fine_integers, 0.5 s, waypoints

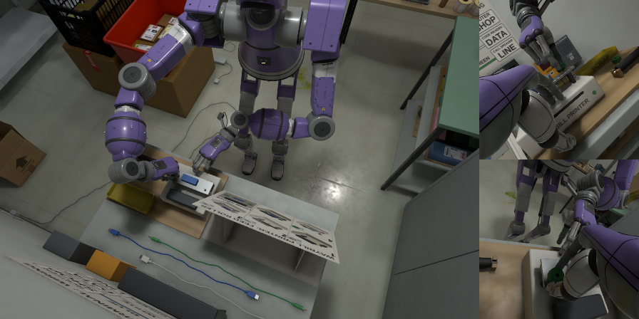R 527 -240 109, 1 0 -100, -74 68 0, 13, tips 16 28 124, 15 65 126, 7 45 62, -10 42 56. L 446 -152 52, 45 -27 -85, -73 44 -52, 60, tips 15 -9 124, 24 -85 126, 6 -85 125, -10 -40 66. Base. Camera 887 151 1086, -43 -15 -89, -22 97 -6
52698,-23966,10935,-12615,28676,3,1278,1557,2760,12435,1503,6545,12588,654,4530,6237,-995,4244,5635,44575,-15198,5216,-13804,24265,-6805,6042,1514,-922,12439,2414,-8466,12554,589,-8463,12529,-983,-4031,6632,0,0,0

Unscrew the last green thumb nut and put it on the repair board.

52720,-24038,10868,891,31358,-61,1945,1602,2344,12436,1504,7053,12544,649,4486,6317,-993,4248,5627,44568,-15061,4488,-13927,24400,-6541,4567,1522,-925,12441,2415,-8452,12554,548,-7459,12493,-971,-4061,6596,8,5,0
